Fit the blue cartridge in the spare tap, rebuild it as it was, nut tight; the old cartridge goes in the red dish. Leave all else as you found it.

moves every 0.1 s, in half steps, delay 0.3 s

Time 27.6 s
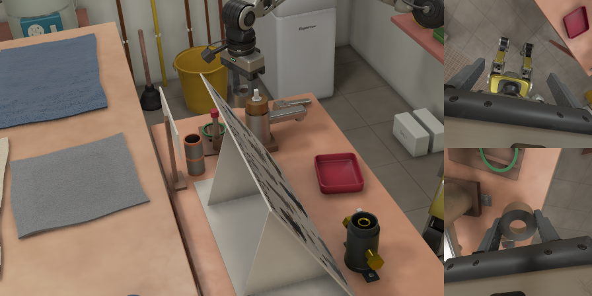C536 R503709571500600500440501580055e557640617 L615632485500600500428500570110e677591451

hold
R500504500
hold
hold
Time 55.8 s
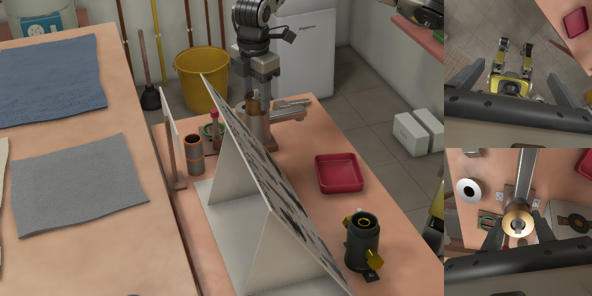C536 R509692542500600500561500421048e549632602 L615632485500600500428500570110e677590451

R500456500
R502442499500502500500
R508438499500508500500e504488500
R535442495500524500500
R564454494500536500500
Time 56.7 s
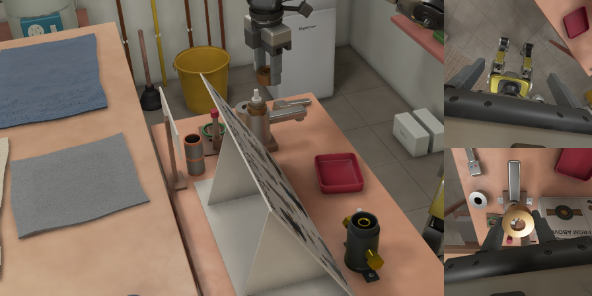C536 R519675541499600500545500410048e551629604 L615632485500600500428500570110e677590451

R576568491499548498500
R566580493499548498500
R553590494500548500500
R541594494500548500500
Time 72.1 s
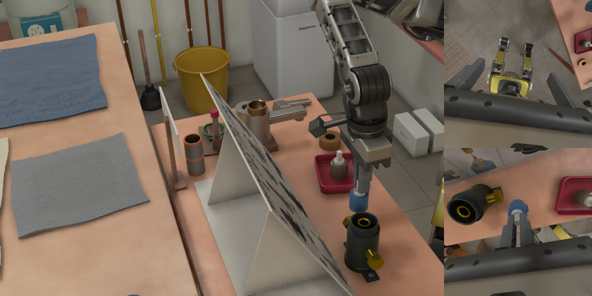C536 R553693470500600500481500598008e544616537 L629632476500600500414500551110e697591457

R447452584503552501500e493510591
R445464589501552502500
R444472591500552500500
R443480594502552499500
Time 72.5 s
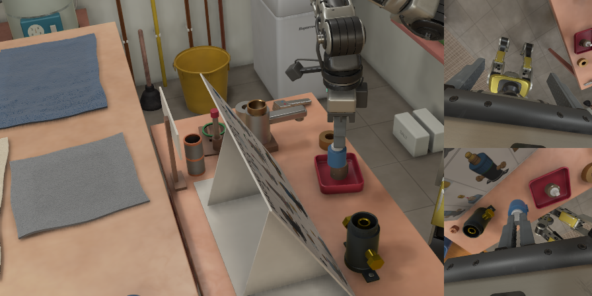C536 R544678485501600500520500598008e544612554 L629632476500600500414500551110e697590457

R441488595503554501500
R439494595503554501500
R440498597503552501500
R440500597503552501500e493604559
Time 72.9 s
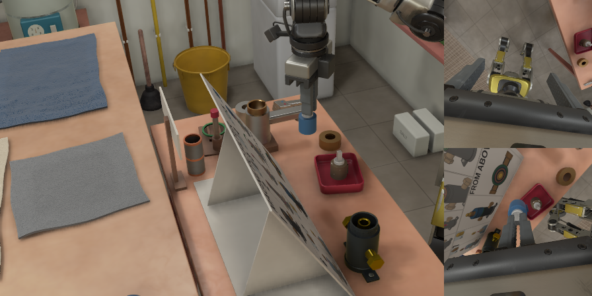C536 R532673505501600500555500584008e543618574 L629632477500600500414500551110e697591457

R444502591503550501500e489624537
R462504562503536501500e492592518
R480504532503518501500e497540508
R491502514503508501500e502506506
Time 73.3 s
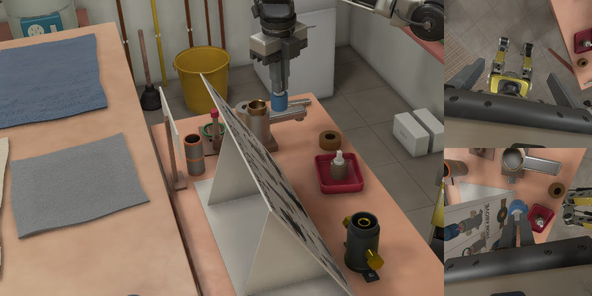C536 R520672525500600499582500557008e542635589 L629632477500600500414500551110e697591457

R492504512500506500500e506498510 Le499502503
R493506514500506500500e508486514
R493502514500506500500e510480515
R494504513500508500500e513474516
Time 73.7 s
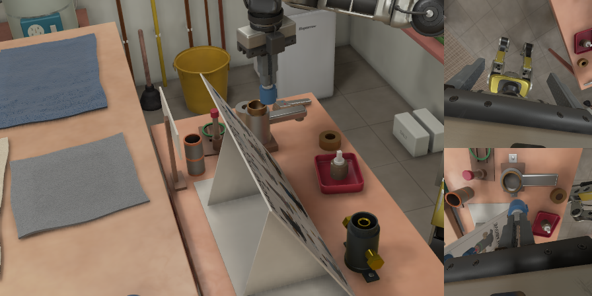C536 R516673531500600500589500545008e541648591 L629632476500600500414500551110e697591457

R492504512500508500500e512476514
R492502512500506500500e508484510
R492502512500506500500e508486510
R492502512500508500500
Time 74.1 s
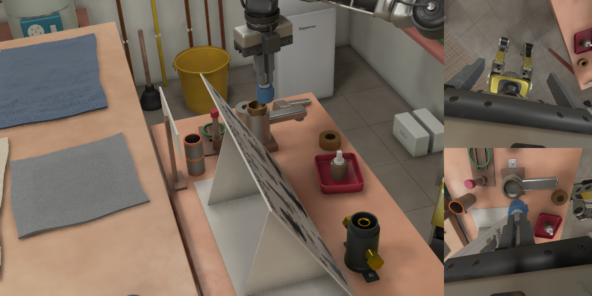C536 R514674534500600500592500540008e543644595 L629632476500600500414500551110e697590457

R492504512500508500500
R492502512501508502500
R493506514501508502500
R491522516500512500500
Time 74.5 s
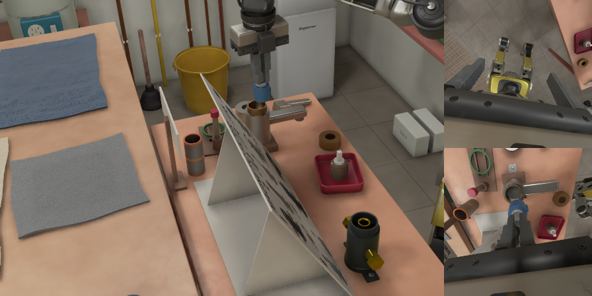C536 R512674537501600500594499535008e545640597 L629632476500600500414500551110e697590457

R490530517500516500500
R494520511
R498506505
hold
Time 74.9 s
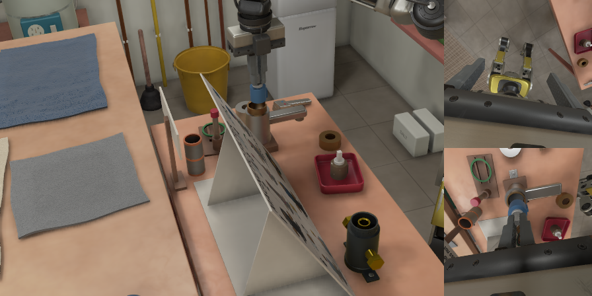C536 R510678540500600500596500528008e547637599 L629632476500600500414500551110e697590457

hold
R500506500
R500512500
R500514500
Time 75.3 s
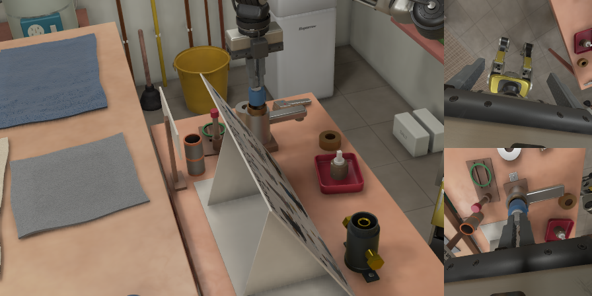C536 R510679541500600501597500525008e549636600 L629632476500600500414500551110e697590457

R500514500
hold
hold
hold
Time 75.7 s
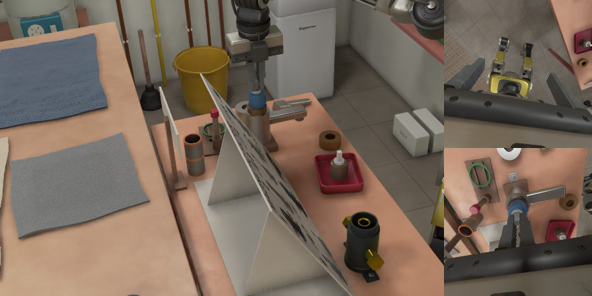C536 R510682541500600501597500525008e549636601 L629632476500600500414500551110e697590457

R500510500
R500520500
R500526500
R500522500
R500514500
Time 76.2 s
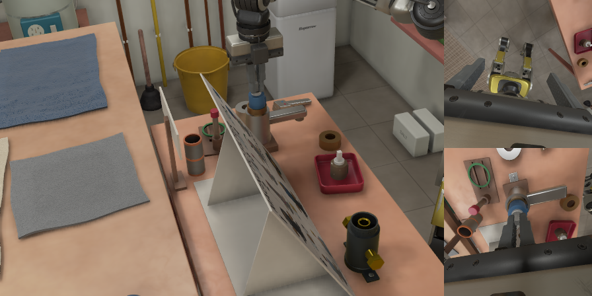C536 R510683541500600501597500525008e549636601 L629632476500600500414500551110e697590457

hold
hold
hold
R500502500499500498537
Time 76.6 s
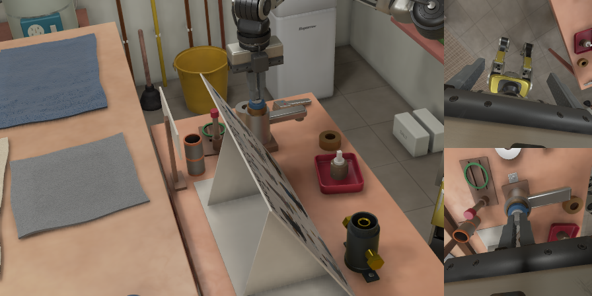C536 R510687541500600501597500525008e549636601 L629632476500600500414500551110e697590457

hold
R502502499500500500500
hold
hold
hold
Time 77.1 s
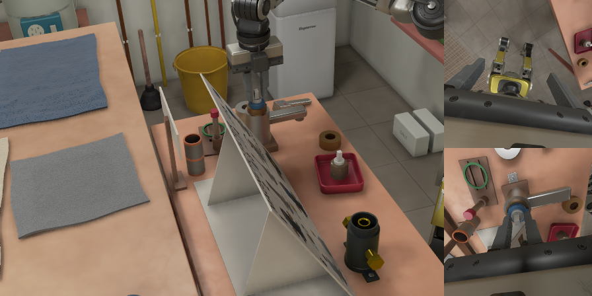C536 R510687541501600500597499525038e549636601 L629632476500600500414500551110e697590457

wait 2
R500476500500496500529
R502454499500484500500
R512452497500454500500
R526464496500424500500
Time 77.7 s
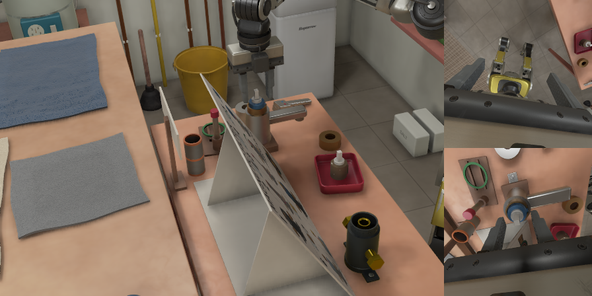C536 R510687541500600500597500525045e549635601 L629632476500600500414500551110e697590457

R537476496500408500500
R544484497500404500500
R546492497500406500500
R546498497499406498500
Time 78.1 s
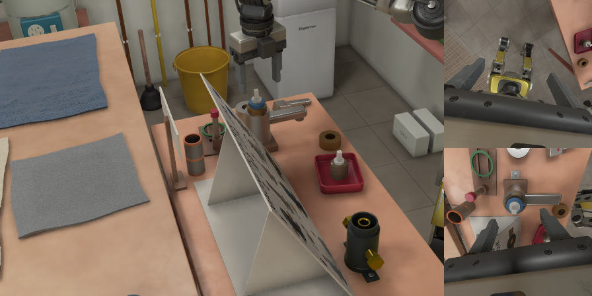C536 R513679540500600500584500554074e549636601 L629632476500600500414500551110e697590457

R545504495499406498500
R543508496500406500500
R543510496500406500500
R544514497502404499500
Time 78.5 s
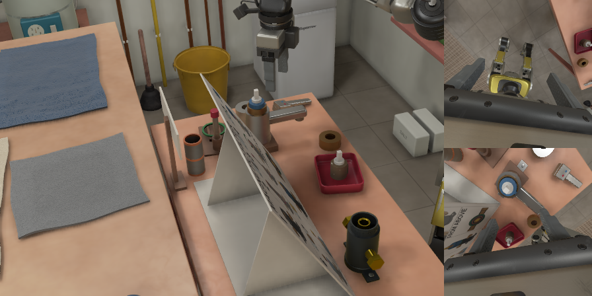C536 R522676540500600500530500595074e552634604 L629632476500600500414500551110e697590457

R542520496500404500500e506512509
R539524495500406500500
R537528496500406500500
R535530497502406499500
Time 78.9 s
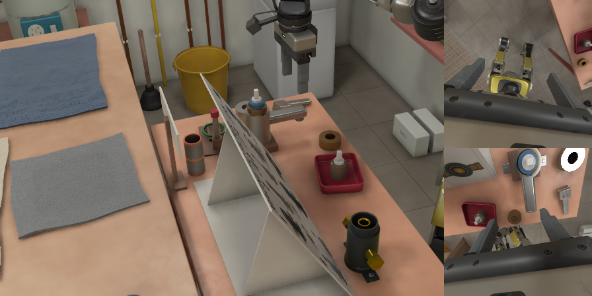C536 R532679539500600500462500592074e554635606 L629632476500600500414500551110e697590457

R533532497499406498500
R531536496499406498500
R529544497500412500500
R529554497500424500500
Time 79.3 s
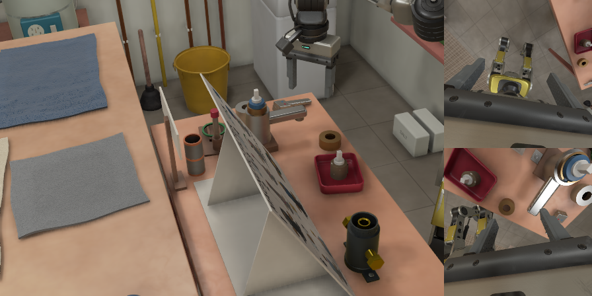C536 R540684538499600500411499546074e555636608 L629632476500600500414500551110e697590457

R530574499500454500500
R527588498500482500500
R519580499
R508560499
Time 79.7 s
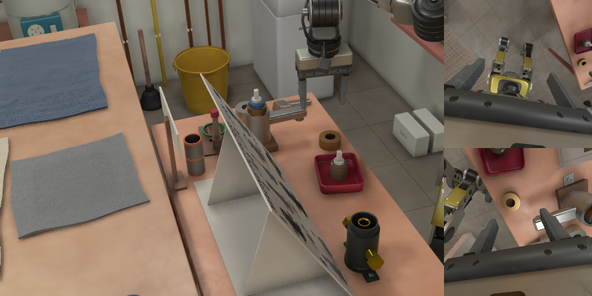C536 R546694538500600500401500485074e556637609 L629632476500600500414500551110e697590457

R502532499
R500510500
hold
hold
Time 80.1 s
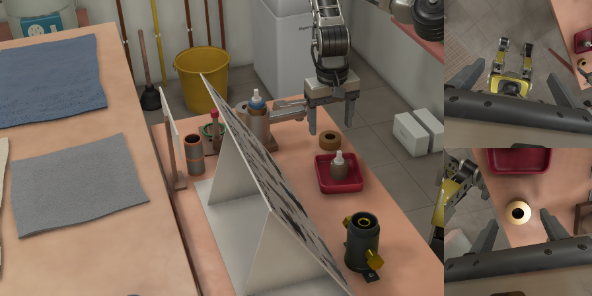C536 R550710537500600500403500477074e554637607 L629632476500600500414500551110e697590457

hold
R498514501
R498530501
R500536500
R500530500
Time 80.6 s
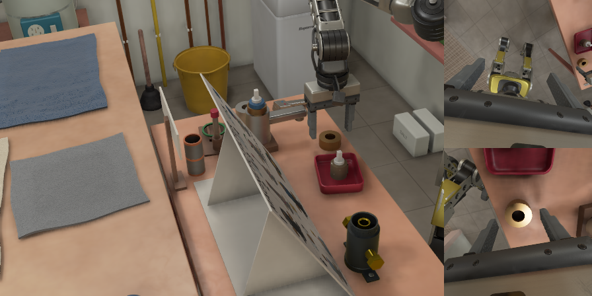C536 R550711537500600500403500477074e554637607 L629632476500600500414500551110e697590457

R500518500
R500506500
hold
hold
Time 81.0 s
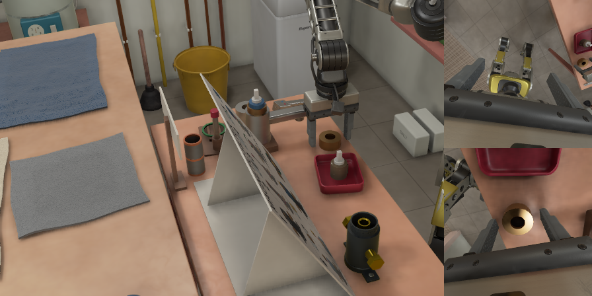C536 R550718537500600500403500477074e552638605 L629632476500600500414500551110e697590457

R500500500500500500460
R500500500500500500460
R500500500500500500460
R500500500500500500490
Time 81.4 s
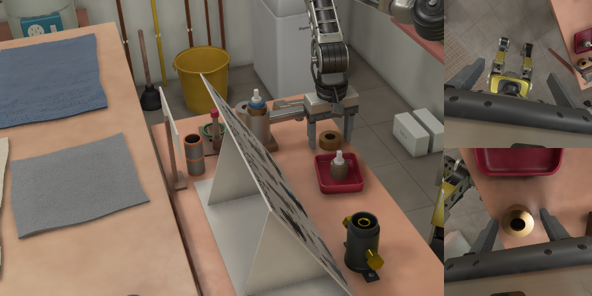C536 R550719537500600500403500477069e552638605 L629632476500600500414500551110e697590457

R500500500500500500490
R500500500500500500490
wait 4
R500472500500494500500e509502512
R500440500500482500500
R494412500500454500500
R484398502500426500500
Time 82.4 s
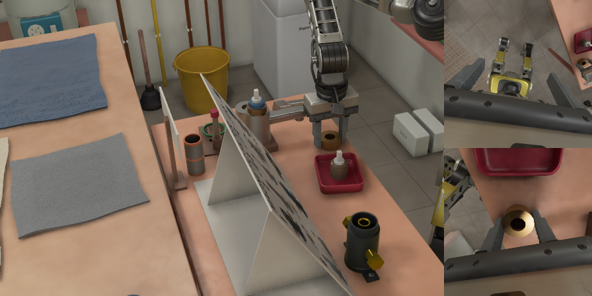C536 R550718537500600500403500476049e552638605 L629632476500600500414500551110e697590457

R471394503500414500500
R460396503500412500500
R446404504500412500500e486522491
R432414508500412500500
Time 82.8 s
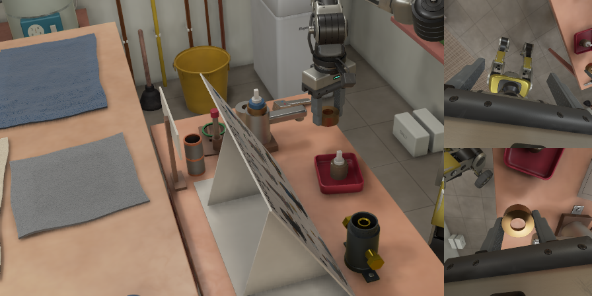C536 R548699538500600500419500441049e556637609 L629632476500600500414500551110e697590457

R418430509500410500500
R405448510500410500500
R396474509501412502500e474506472
R397500511501414502500e476506471
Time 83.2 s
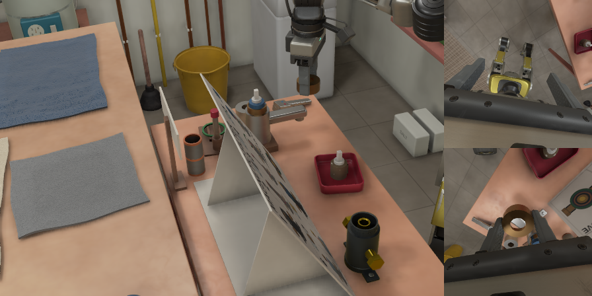C536 R535680539500600500471500404049e554640608 L629632476500600500414500551110e697590457

R418532509501426502500
R444554505501444502500
R471562503501468502500
R490554502
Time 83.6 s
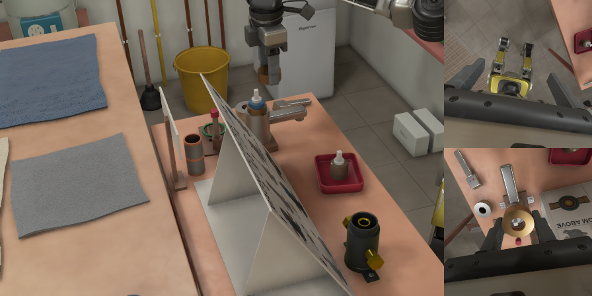C536 R515676541501600500533499406049e548642602 L629632476500600500414500551110e697590457

R499532503
hold
hold
R502500499
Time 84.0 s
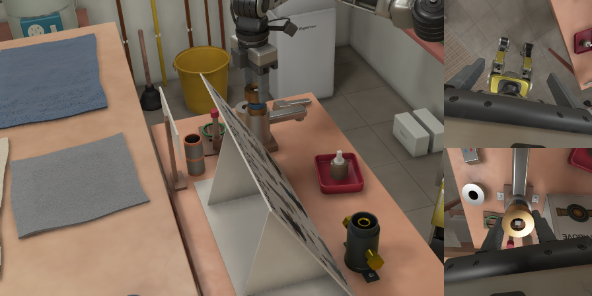C536 R509687542500600500551500414049e548643601 L629632476500600500414500551110e697591457

R502502499
R499510498
R499518498
R500524500
R500522500
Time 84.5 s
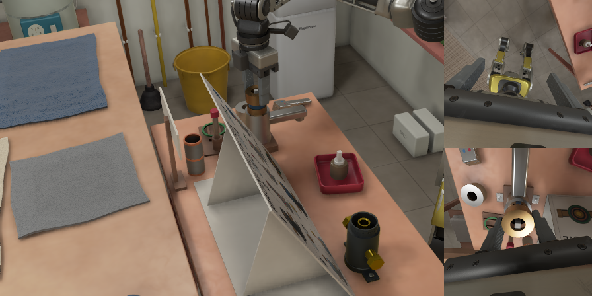C536 R510688542500600500551500414049e548642602 L629632476500600500414500551110e697591457

R501514502
hold
hold
hold
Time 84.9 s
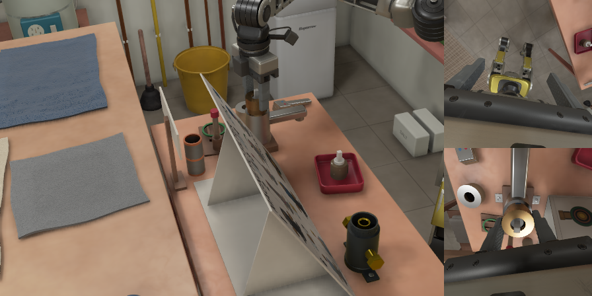C536 R509691541500600500551500414049e549642602 L629632476500600500414500551110e697590457

hold
R500512504
hold
hold
R501502502500500500500
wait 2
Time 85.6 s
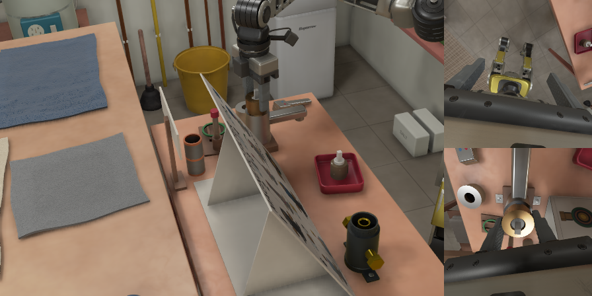C536 R509692542500600500551500414049e549642602 L629632476500600500414500551110e697591457

R501504502500524500500
R500504500500554500500
R500504500500580500500
R500504500500596500500
R500504500500604500500
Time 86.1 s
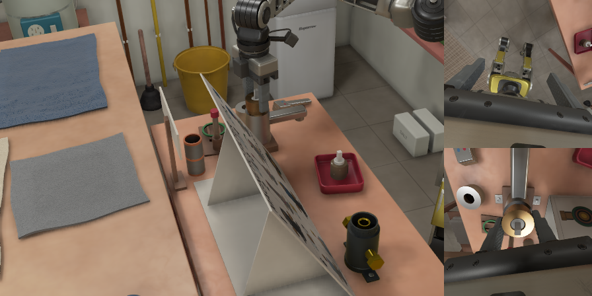C536 R509692542500600500546500411049e549642602 L629632476500600500414500551110e697591457

R500504500500606500500
R500504500500606500500
R500504500500606500500e501502502
R500504500500606500500
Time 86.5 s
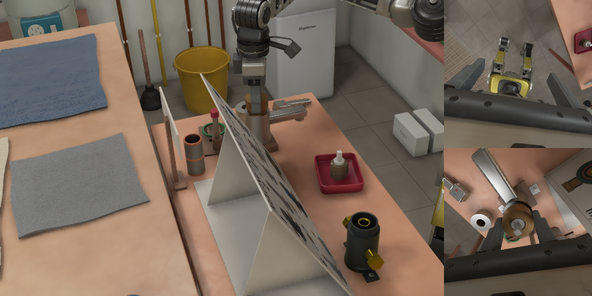C536 R509692542500600500482500402049e549641602 L629632476500600500414500551110e697591457

R500504500500606500500
R500504500500606500500
R500504500500606500500
R499504498500608500500
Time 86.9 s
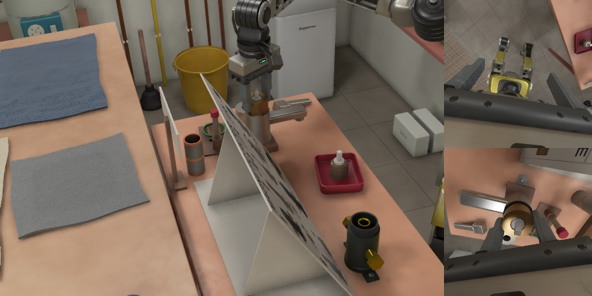C536 R509692542500600500419500441049e549641602 L629632476500600500414500552110e697590457

R499504498500608500500
R500504500500606500500
R500504500500606500500
R500504500500606500500e501502502
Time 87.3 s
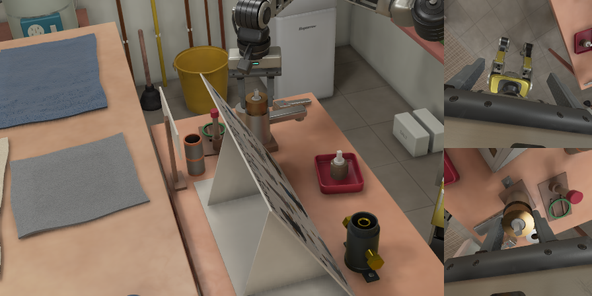C536 R510692542500600500401500515049e549640602 L629632477500600500414500551110e697590457

R499504498500606500500
R499504498500606500500
R499504498500606500500
R500504500500606500500
